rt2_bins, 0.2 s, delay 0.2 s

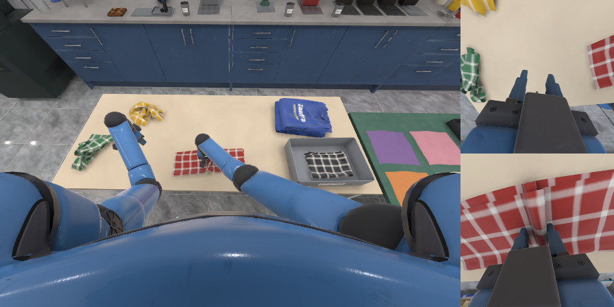R 499 133 14, 1 0 -100, 6 -100 0, 41. L 547 492 164, 21 14 -97, -49 -84 -23, 40. Base. Head 0 62. Camera 94 0 867, 47 0 -88, 0 -100 0

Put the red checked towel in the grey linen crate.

0 128 128 128 127 128 128 156 128 128 128 128 128 128 146 128 128 128 128 128
